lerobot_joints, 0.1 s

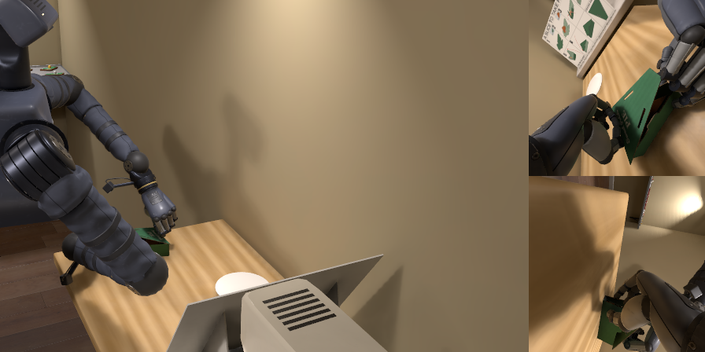R joints 37 4 -114 98 -37 -61 19, 303 182 25, 85 14 -50, -15 99 1, 10, tips 15 30 124, 15 67 126, 7 43 73, -10 40 65, -22 39 59. L joints 67 64 -109 113 71 -20 -34, 417 200 46, 24 3 -97, -15 99 0, 0, tips 17 -40 106, 20 -51 107, 7 -44 68, -10 -41 61, -22 -40 55. Torso joints 835. Camera 0 -1330 926, 40 83 -39, 91 -41 6
{"right_j1.pos": 37.4, "right_j2.pos": 4.1, "right_j3.pos": -114.2, "right_j4.pos": 98.5, "right_j5.pos": -36.6, "right_j6.pos": -60.6, "right_j7.pos": 18.9, "right_grip.pos": 11, "right_thumb_x.pos": 14.7, "right_thumb_y.pos": 30.0, "right_thumb_z.pos": 124.3, "right_index_x.pos": 15.1, "right_index_y.pos": 67.3, "right_index_z.pos": 125.8, "right_middle_x.pos": 6.7, "right_middle_y.pos": 43.2, "right_middle_z.pos": 72.9, "right_ring_x.pos": -9.7, "right_ring_y.pos": 40.5, "right_ring_z.pos": 64.6, "right_little_x.pos": -21.6, "right_little_y.pos": 39.4, "right_little_z.pos": 58.8, "left_j1.pos": 67.4, "left_j2.pos": 63.7, "left_j3.pos": -109.4, "left_j4.pos": 112.8, "left_j5.pos": 70.9, "left_j6.pos": -19.8, "left_j7.pos": -34.5, "left_grip.pos": 0, "left_thumb_x.pos": 17.4, "left_thumb_y.pos": -39.6, "left_thumb_z.pos": 105.8, "left_index_x.pos": 20.0, "left_index_y.pos": -50.9, "left_index_z.pos": 107.1, "left_middle_x.pos": 6.7, "left_middle_y.pos": -43.9, "left_middle_z.pos": 68.2, "left_ring_x.pos": -10.2, "left_ring_y.pos": -41.4, "left_ring_z.pos": 60.6, "left_little_x.pos": -21.8, "left_little_y.pos": -40.1, "left_little_z.pos": 54.9, "t1.pos": 834.6}

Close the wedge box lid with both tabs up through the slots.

{"right_j1.pos": 37.4, "right_j2.pos": 4.1, "right_j3.pos": -114.1, "right_j4.pos": 98.5, "right_j5.pos": -36.5, "right_j6.pos": -60.6, "right_j7.pos": 18.9, "right_grip.pos": 8, "right_thumb_x.pos": 15.3, "right_thumb_y.pos": 31.3, "right_thumb_z.pos": 123.8, "right_index_x.pos": 15.1, "right_index_y.pos": 65.5, "right_index_z.pos": 125.5, "right_middle_x.pos": 6.6, "right_middle_y.pos": 43.3, "right_middle_z.pos": 72.3, "right_ring_x.pos": -9.7, "right_ring_y.pos": 40.5, "right_ring_z.pos": 64.3, "right_little_x.pos": -21.4, "right_little_y.pos": 39.4, "right_little_z.pos": 58.9, "left_j1.pos": 67.9, "left_j2.pos": 64.1, "left_j3.pos": -109.3, "left_j4.pos": 113.5, "left_j5.pos": 71.5, "left_j6.pos": -20.6, "left_j7.pos": -34.6, "left_grip.pos": 0, "left_thumb_x.pos": 18.2, "left_thumb_y.pos": -41.1, "left_thumb_z.pos": 105.3, "left_index_x.pos": 20.2, "left_index_y.pos": -50.1, "left_index_z.pos": 106.4, "left_middle_x.pos": 6.6, "left_middle_y.pos": -43.9, "left_middle_z.pos": 67.5, "left_ring_x.pos": -10.4, "left_ring_y.pos": -41.5, "left_ring_z.pos": 59.8, "left_little_x.pos": -20.8, "left_little_y.pos": -39.9, "left_little_z.pos": 54.2, "t1.pos": 834.5}
